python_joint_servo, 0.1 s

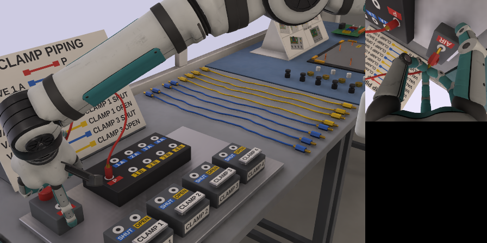R joints -53 75 44 -42 66 18, 621 493 103, 50 -35 -79, 57 82 0, 2, tips 0 -9 133, 89 -29 145, 5 8 133, -7 7 133, -90 -29 145. Torso joints 802. Base. Camera -2 843 558, 57 -69 -45, -77 -64 -1
arm.servo_j([-0.927, 1.315, 0.772, -0.737, 1.147, 0.312])
arm.gripper.move(0.002)
arm.move_thumb(0.000, -0.009, 0.133)
arm.move_index(0.089, -0.029, 0.145)
arm.move_middle(0.005, 0.008, 0.133)
arm.move_ring(-0.007, 0.007, 0.133)
arm.move_little(-0.090, -0.029, 0.145)
torso.move(0.802)
base.move(0.000, 0.000, 0.000)

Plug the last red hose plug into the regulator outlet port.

arm.servo_j([-0.927, 1.324, 0.760, -0.737, 1.146, 0.305])
arm.gripper.move(0.000)
arm.move_thumb(0.000, -0.003, 0.129)
arm.move_middle(0.002, 0.003, 0.129)
arm.move_ring(-0.002, 0.003, 0.129)
arm.move_little(-0.090, -0.030, 0.145)
